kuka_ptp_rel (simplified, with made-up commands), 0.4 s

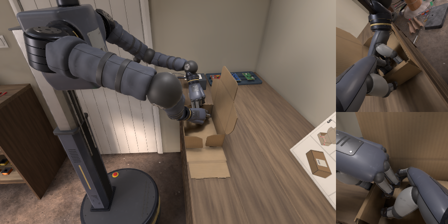R joints 74 17 -130 91 164 40 -6, 518 59 883, 7 69 -72, 100 -7 3, 68, tips 14 5 125, 24 88 125, 6 88 125, -10 40 66, -21 39 60. L joints 39 33 -56 90 73 -60 -53, 510 86 904, 14 1 -99, -4 100 0, 8, tips 15 -41 123, 23 -63 122, 6 -65 123, -10 -43 55, -22 -42 51. Torso joints 820. Base. Camera 398 -736 1439, -3 83 -55, 100 0 -5

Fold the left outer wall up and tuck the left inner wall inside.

R: PTP_REL {A1 4.63, A2 -5.46, A3 -7.43, A4 -0.47, A5 0.67, A6 2.38, A7 8.80}
R: GRIP(66.9)
R: SET_thumb({thumb_x 1.0, thumb_y 0.1, thumb_z -0.1})
R: SET_index({index_x 1.2, index_y -0.6, index_z 0.6})
L: PTP_REL {A1 0.01, A2 -0.02, A3 -0.03, A4 0.04, A5 -0.07, A6 0.00, A7 0.08}
L: GRIP(0.4)
L: SET_thumb({thumb_x 2.0, thumb_y 0.6, thumb_z -0.1})
L: SET_middle({middle_x 0.0, middle_y 3.6, middle_z -1.9})
